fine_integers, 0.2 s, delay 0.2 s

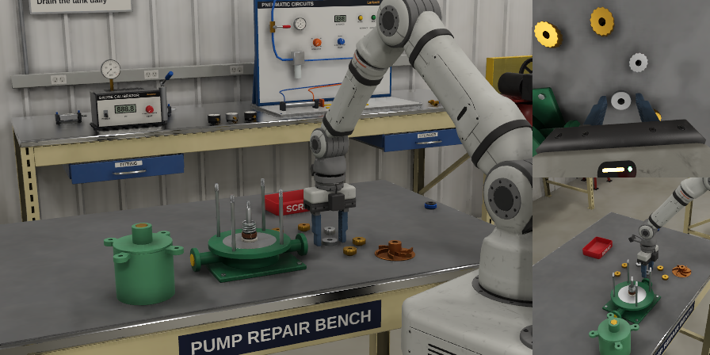R 607 -96 13, 0 0 -100, -33 -95 0, 52. Camera -557 1069 544, 74 -63 -23, -65 -76 -2
60654,-9620,1251,30957,-5182,-35,5182

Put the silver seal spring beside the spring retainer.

60851,-8157,8192,30944,-5175,-49,5181
